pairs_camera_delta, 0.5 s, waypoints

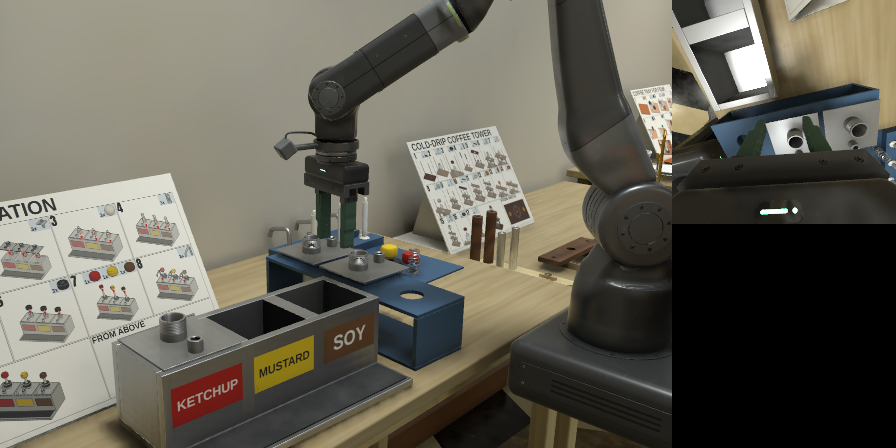R -1 18 1130, -1 96 27, -57 -22 79, 52. Base. Camera 503, 1 -96 -28

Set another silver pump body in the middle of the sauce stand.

position x=+38 y=-1 z=+51 rotation rx=+0.6 ry=-7.8 rz=-2.4
